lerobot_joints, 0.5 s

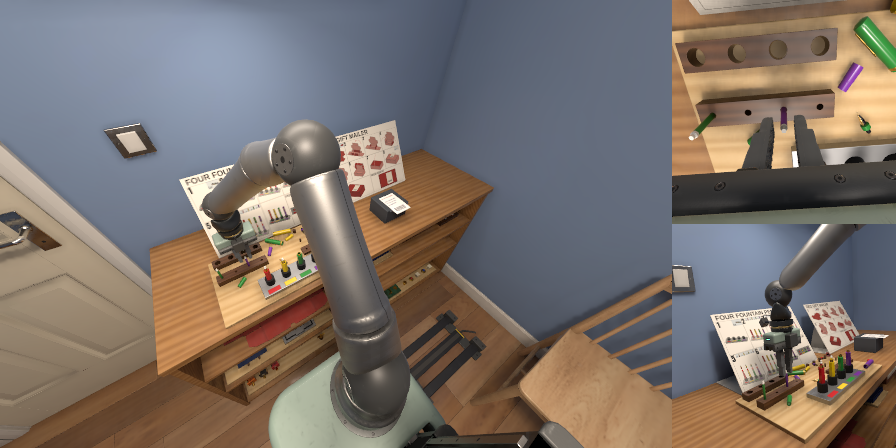R joints 9 35 31 104 -24 48 33, 535 126 85, 0 0 -100, 0 -100 0, 20. Torso joints 476. Base. Camera 1 107 690, 59 -37 -72, -53 -85 0
{"j1.pos": 9.5, "j2.pos": 34.6, "j3.pos": 31.4, "j4.pos": 103.5, "j5.pos": -23.6, "j6.pos": 48.5, "j7.pos": 33.1, "grip.pos": 18, "t1.pos": 476.4, "forward.pos": 0.0, "left.pos": 0.0, "turn_left.pos": 0.0}

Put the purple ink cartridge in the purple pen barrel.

{"j1.pos": 9.5, "j2.pos": 34.6, "j3.pos": 31.4, "j4.pos": 103.5, "j5.pos": -23.5, "j6.pos": 48.5, "j7.pos": 33.1, "grip.pos": 6, "t1.pos": 476.4, "forward.pos": 0.0, "left.pos": 0.2, "turn_left.pos": 0.0}
